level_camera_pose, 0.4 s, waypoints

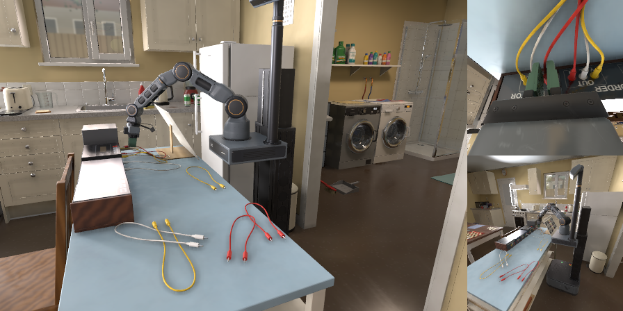R -549 397 1553, -15 99 -7, 43 0 -90, 10. Base. Camera 472, 0 28 96, 100 -1 0
R363599638485599493543500410010 B500500500

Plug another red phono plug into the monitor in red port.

R361605639485599494540500408000
